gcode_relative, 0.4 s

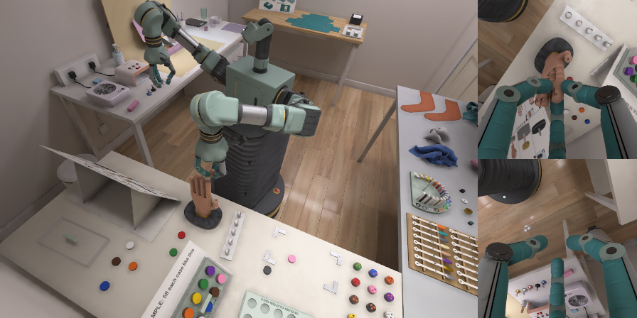R 374 -251 322, 0 1 -100, 74 -67 -1, 28, tips 0 -22 147, 19 11 147, -19 11 146. L 560 215 272, 0 -1 -100, 7 100 -1, 13, tips 0 14 146, 13 -8 146, -12 -7 146. Base. Camera 891 552 844, -55 -40 -73, -63 77 6

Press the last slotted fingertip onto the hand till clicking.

T1 G91 G1 X0.0 Y0.0 Z0.0 A0.0 B0.0 C0.0 S28.0
T2 G91 G1 X4.5 Y9.3 Z-18.9 A-0.1 B0.1 C-1.3 S0.5
